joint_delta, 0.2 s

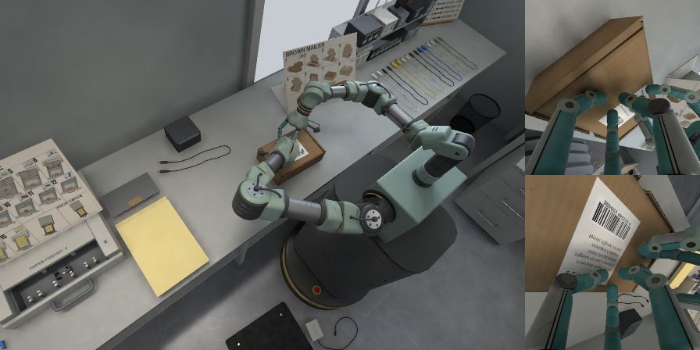R joints 82 13 -80 84 -107 85 136, 497 101 104, -11 50 -86, 8 87 49, 19, tips 0 -16 145, 16 9 147, -16 9 147. L joints 112 52 -121 129 -114 51 62, 448 151 102, 28 -41 -87, 95 -1 31, 22, tips 0 19 147, 16 -8 146, -17 -10 147. Torso joints 295. Base. Camera 36 757 1190, 31 -38 -87, -61 -78 12

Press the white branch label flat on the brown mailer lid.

R502472498431518509460503t500495503i501500500m500500500 L489499497495493492503517t500500500i522489506m500500500 B500500500
